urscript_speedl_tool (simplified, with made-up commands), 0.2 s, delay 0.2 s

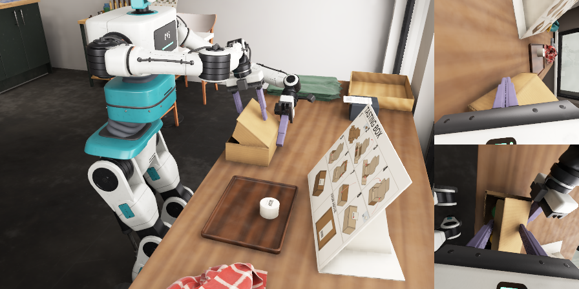R 128 574 1296, 25 96 -9, 91 -27 -31, 72. L 222 655 1254, -26 61 -75, -20 -79 -58, 0. Base. Camera 685, -1 47 88, 100 1 0

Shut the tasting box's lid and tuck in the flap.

right: speedl(in_tool([0.001, -0.028, 0.014, 0.21, 0.01, -0.02]), a=5)
right: rq_move(96)
left: speedl(in_tool([0.000, 0.000, 0.000, 0.00, 0.00, 0.00]), a=5)
left: rq_move(245)
set_base([0.000, 0.000, 0.00])
